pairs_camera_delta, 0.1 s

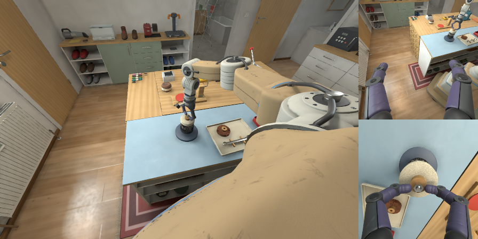R 53 -17 792, -1 67 74, -51 -64 57, 23, tips 0 -21 130, 0 20 131. L -546 283 59, 12 -28 95, 99 2 -12, 126, tips 0 75 146, 0 -74 147. Base. Head -42 48. Camera 1585, 1 -68 -74

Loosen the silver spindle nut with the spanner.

R: position x=-1 y=+0 z=+0 rotation rx=-0.3 ry=+17.4 rz=+19.3 grip=-1 thumb thumb_x=+0 thumb_y=+1 thumb_z=+0 index index_x=+0 index_y=+0 index_z=+0 | L: position x=+0 y=+0 z=+0 | base forward=+0 left=+0 turn_left=+0.0
